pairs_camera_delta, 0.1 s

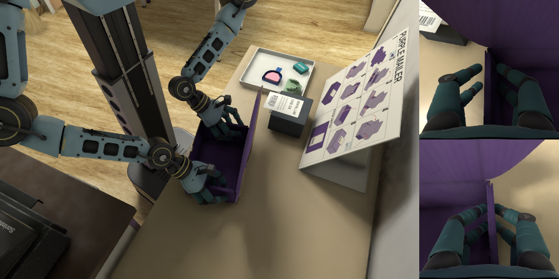R 30 153 742, 70 55 46, -27 80 -54, 2, tips 19 -7 130, 19 11 130, -19 12 131, -19 -6 129. L 80 -29 846, 72 52 46, -24 80 -54, 22, tips 19 19 131, 19 -19 131, -19 -19 131, -19 21 132. Base. Camera 1535, -5 -56 -83

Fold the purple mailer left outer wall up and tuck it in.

R: position x=+0 y=+4 z=+2 rotation rx=+0.5 ry=+0.0 rz=-0.2 grip=-2 thumb thumb_x=+0 thumb_y=+24 thumb_z=-14 index index_x=+0 index_y=-37 index_z=-29 middle middle_x=+0 middle_y=-40 middle_z=-30 ring ring_x=+0 ring_y=+35 ring_z=-28 | L: position x=+3 y=+0 z=+4 rotation rx=+0.1 ry=+0.5 rz=-0.4 grip=+1 thumb thumb_x=+0 thumb_y=+1 thumb_z=+0 index index_x=+0 index_y=+0 index_z=+0 ring ring_x=+0 ring_y=-7 ring_z=-2 | base forward=+0 left=+0 turn_left=+0.0
